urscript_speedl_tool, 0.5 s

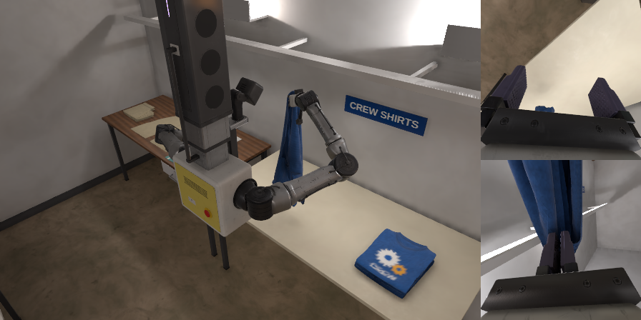R 212 711 1568, -21 35 91, -97 0 -22, 5. L -163 1189 1694, 1 100 0, 12 0 99, 94. Base. Camera 1529, -4 55 83, 100 7 0

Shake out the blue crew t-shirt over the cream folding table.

speedl(in_tool([-0.165, -0.002, -0.046, 0.00, -0.01, 0.00]), a=5) # right
rq_move(254) # right
speedl(in_tool([-0.001, 0.001, 0.000, 0.00, 0.00, 0.00]), a=5) # left
rq_move(0) # left
set_base([0.000, 0.000, 0.000])
